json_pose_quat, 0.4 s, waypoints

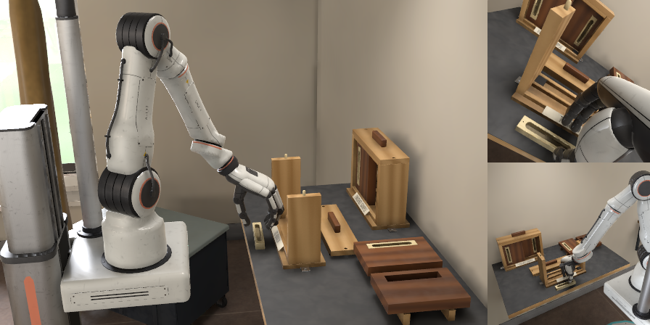R 395 297 73, 0 3 -100, 100 -6 0, 40, tips 21 36 176, 30 97 178, 6 97 178, -18 98 172, -39 101 155. Base. Camera 198 -1357 880, 9 93 -35, 99 -11 -3
{"arm": {"position": [0.395, 0.297, 0.073], "rotation": [0.010, -0.727, -0.687, -0.012], "gripper": 0.040, "thumb": [0.021, 0.036, 0.176], "index": [0.030, 0.097, 0.178], "middle": [0.006, 0.097, 0.178], "ring": [-0.018, 0.098, 0.172], "little": [-0.039, 0.101, 0.155]}, "base": [0.000, 0.000, 0.000]}

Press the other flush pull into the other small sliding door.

{"arm": {"position": [0.396, 0.313, 0.040], "rotation": [0.013, -0.727, -0.687, -0.008]}}
